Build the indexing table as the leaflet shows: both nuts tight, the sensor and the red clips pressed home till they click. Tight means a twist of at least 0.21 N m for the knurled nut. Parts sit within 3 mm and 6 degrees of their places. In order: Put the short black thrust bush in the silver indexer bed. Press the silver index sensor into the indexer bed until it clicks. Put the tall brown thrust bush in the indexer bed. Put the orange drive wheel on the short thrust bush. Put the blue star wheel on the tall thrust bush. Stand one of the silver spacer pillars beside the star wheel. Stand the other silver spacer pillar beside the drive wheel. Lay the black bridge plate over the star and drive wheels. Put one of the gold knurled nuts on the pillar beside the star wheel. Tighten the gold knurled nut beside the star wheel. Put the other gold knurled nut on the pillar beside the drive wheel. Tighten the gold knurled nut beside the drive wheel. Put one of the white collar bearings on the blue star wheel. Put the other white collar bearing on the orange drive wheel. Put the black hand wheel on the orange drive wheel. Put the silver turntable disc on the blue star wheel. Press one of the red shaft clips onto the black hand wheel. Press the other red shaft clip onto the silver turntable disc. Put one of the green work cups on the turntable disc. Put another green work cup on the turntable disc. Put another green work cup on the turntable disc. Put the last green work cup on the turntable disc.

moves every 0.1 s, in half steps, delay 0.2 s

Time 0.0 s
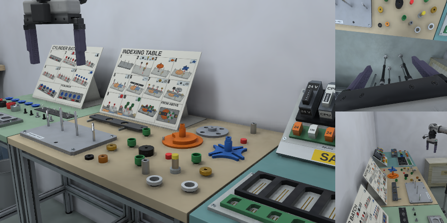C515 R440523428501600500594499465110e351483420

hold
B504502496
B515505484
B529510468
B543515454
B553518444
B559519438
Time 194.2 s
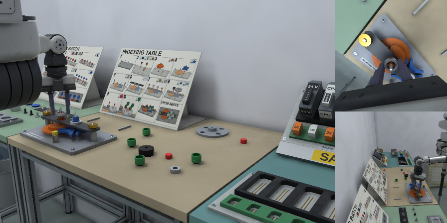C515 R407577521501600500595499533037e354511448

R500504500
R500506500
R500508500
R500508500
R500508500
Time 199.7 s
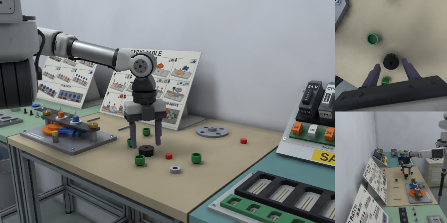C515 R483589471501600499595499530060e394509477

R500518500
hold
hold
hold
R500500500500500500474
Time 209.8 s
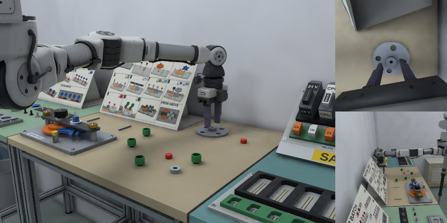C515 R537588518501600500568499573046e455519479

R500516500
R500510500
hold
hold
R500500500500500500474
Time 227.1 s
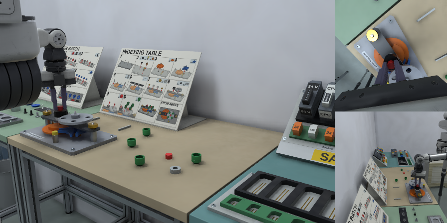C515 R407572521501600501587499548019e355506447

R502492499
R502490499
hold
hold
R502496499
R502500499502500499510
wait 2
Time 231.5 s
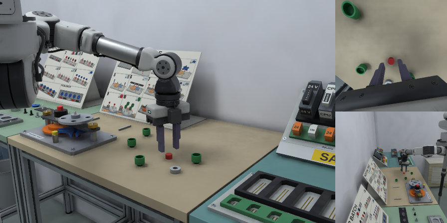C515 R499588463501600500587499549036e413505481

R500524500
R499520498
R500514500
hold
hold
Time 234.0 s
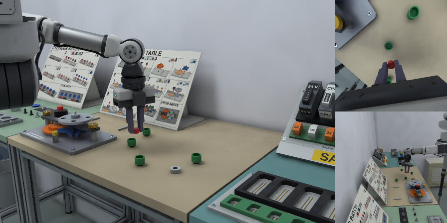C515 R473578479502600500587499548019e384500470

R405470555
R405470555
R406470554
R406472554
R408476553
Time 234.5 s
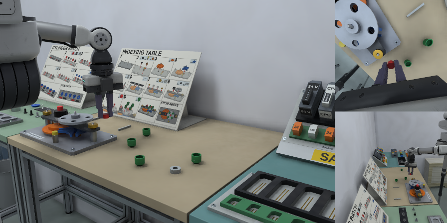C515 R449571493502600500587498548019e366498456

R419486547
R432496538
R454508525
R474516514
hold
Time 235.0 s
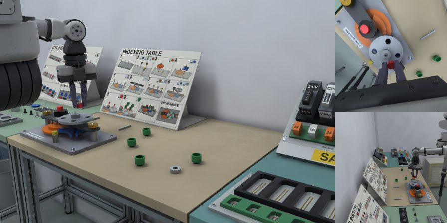C515 R427566505502600501587498548019e357500447

R497506504
hold
R500500500
hold
R500504500
R500508500
R500510500
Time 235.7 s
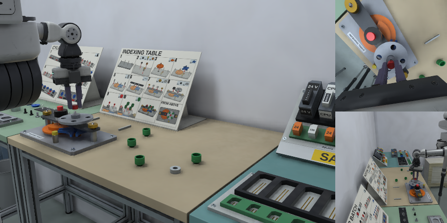C515 R424568507501600501587499548019e356501447

R500510500
R500510500
R500510500
R500510500
R500510500
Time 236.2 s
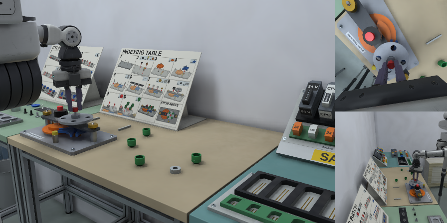C515 R424570507501600501587499549019e356502447

R500506500
R500502500500500500500
hold
hold
R500506500
R500510500
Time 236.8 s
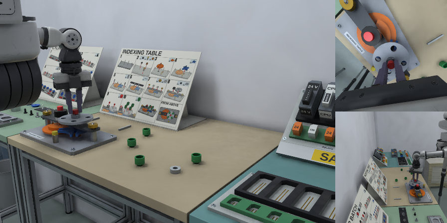C515 R424572507501600501587499548019e356503447

R500516500
R500520500
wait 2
R500510500
R500502500
R500496500
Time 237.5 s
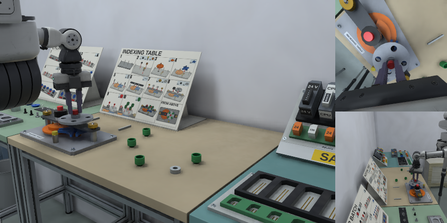C515 R424572507501600501587499548019e356503447

R500492500
hold
hold
R500496500
R500498500500500500510
R500500500
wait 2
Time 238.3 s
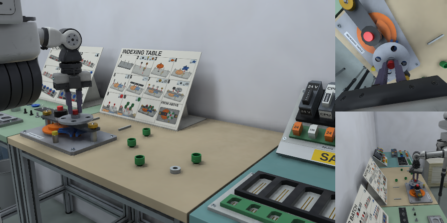C515 R424572507501600500587499548019e356503447

hold
hold
R500498500
R502482499
R508466493
R531470469
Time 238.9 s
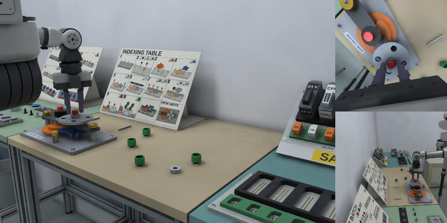C515 R424572507501600500587499548029e356503447

R559488442500500500514
R580510429
R588524431
R595534441e544494547
R604536457
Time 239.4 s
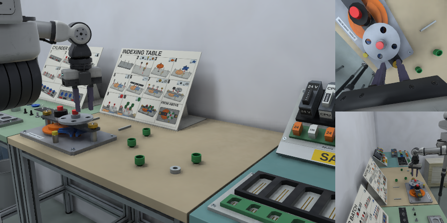C515 R436568496501600501587499549033e358499448

R608536472
R609536486
R593540495
R573540496
R545536498
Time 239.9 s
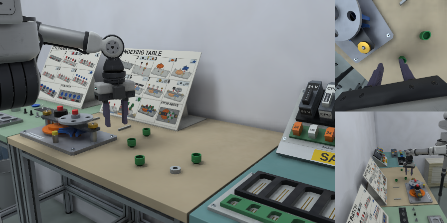C515 R462578487501600500587500548043e374500464

R522530499
R507518501
hold
hold
hold
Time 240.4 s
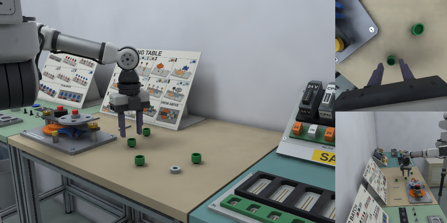C515 R471585487501600500587499549043e384504471

R500510500
R500518500
R500526500
R500530500
R500526500
R500516500
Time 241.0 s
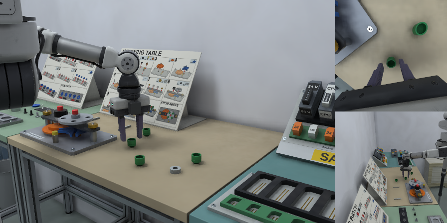C515 R471589487501600500587499549043e384506472

R500508500
hold
hold
R500500500500500500474
hold
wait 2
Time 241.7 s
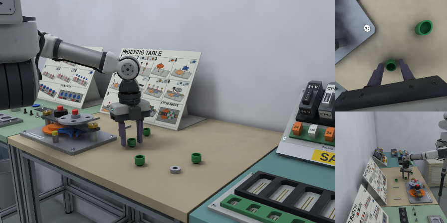C515 R471592487501600500587499549043e385508473

hold
hold
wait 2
R498482501
R494462506
R478444521
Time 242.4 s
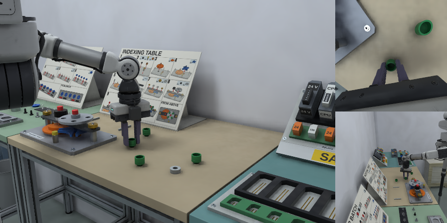C515 R471592487501600500587499549026e385508473

R460436540
R443440559
R431452570
R424464574
R421470573
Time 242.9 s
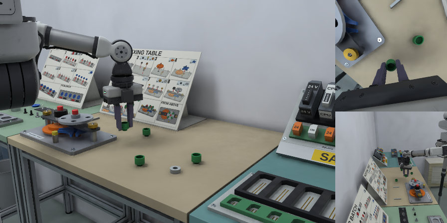C515 R464579494501600500587499548026e379502467

R418472570
R415474565
R407476551
R404478537
R411490517
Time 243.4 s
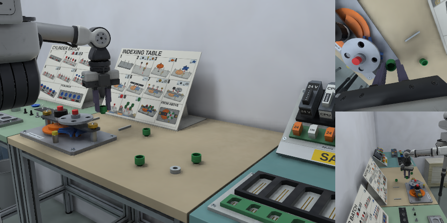C515 R443571512501600500587499548026e369501461

R427504504
R455518497
R478522498
R495516498
hold
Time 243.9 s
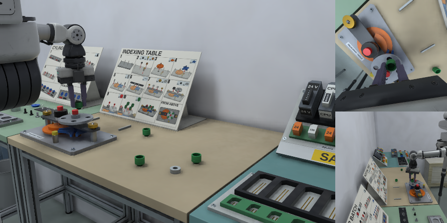C515 R424570517501600500587499549026e360502452

R500500500
hold
hold
R500506500503500501500
R500510500506500503500
R500512500
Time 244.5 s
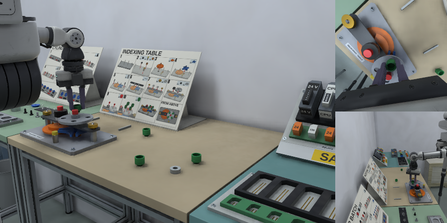C515 R423572517501600500587499548026e360503452

R500510500
R500510500
hold
R500506500
R500508500
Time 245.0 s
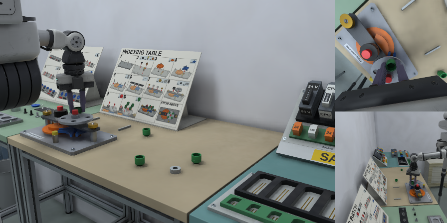C515 R423574517499600503587499549026e360503452

hold
hold
hold
R500502500500500500510
hold
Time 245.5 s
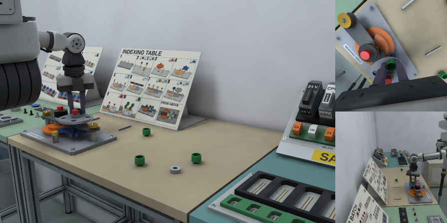C515 R423575517499600503587499548026e360504452

hold
hold
hold
hold
R500496500
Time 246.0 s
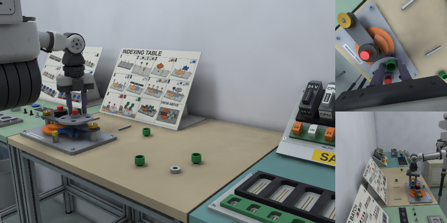C515 R423576517499600503587499548036e360504452

R500482500
R504464498
R514444483
R526436465500500500507
R545454441
R562484425
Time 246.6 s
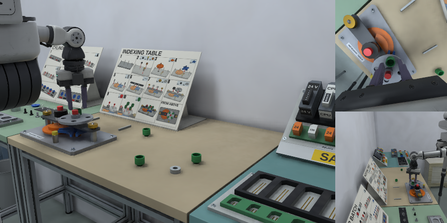C515 R424569516499600503587499548036e360500451

R573508421497500499500
R579516424e514508522
R587518429e524526539
R590518435e535524547
R593518442e550506550
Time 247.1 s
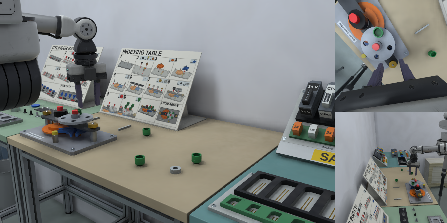C515 R439565498499600503587499549043e362496451

R594518443
R597518444
R598518446499500498500
R600518450
R598518450
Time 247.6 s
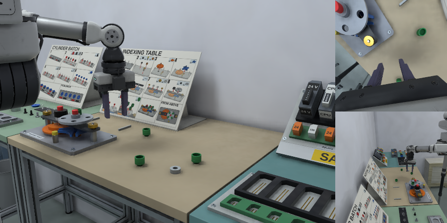C515 R463569482499600502587499549043e375498464

R599518452499500498500
R598518450
R598518450499500498500
R598518450499500498500
R599520452
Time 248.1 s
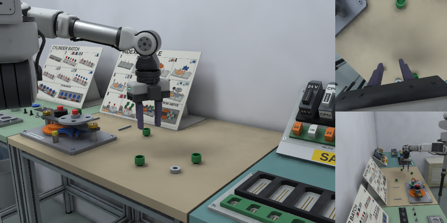C515 R488574469500600501587500549043e399498476

R594524455499500498500
R581528460
R562530468499500498500
R540528481
R520524491499500498500
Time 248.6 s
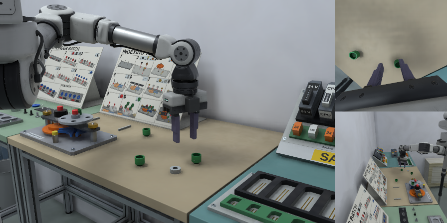C515 R511580458500600500587500549043e426502481

R507514496
R504506498
hold
hold
R500508500
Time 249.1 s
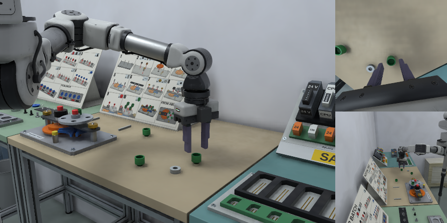C515 R517585455501600500587499549043e433505482

R499518498
R499526498
R500528500
R501524502
R500518500
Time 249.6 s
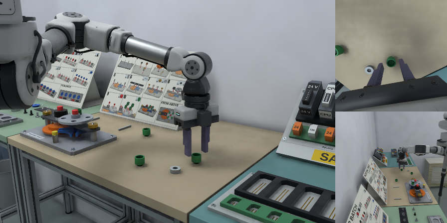C515 R517588454501600499587499549043e433507482

R500510500
hold
hold
R500498500500500500474
hold
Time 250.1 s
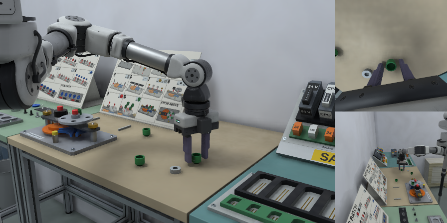C515 R517592454501600499587499549043e434509483

hold
hold
hold
hold
hold
hold
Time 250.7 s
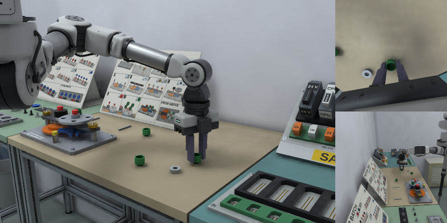C515 R517592454501600499587499549026e434509483

R495484503
R483468507
R456458520
R429460532
R408464544
R400472546
R395476546
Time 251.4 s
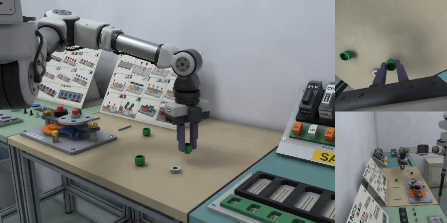C515 R509584458501600500587499549026e424504482

R395478546
R395478546
R398480547
R396480548
R396480548
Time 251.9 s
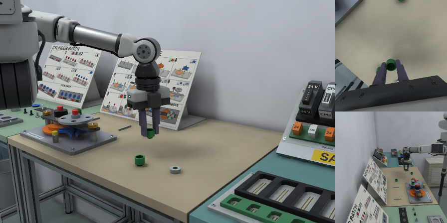C515 R486578469502600500587499549026e394500475

R395478546
R398478547
R398478547
R395480546
R395482546
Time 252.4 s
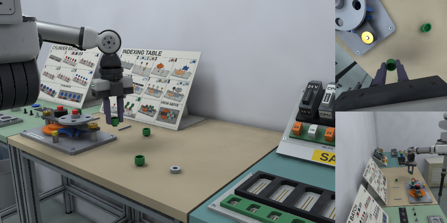C515 R457572482502600500587498549026e370499460

R400486546
R412496539
R427504533
R451514523
R473518513
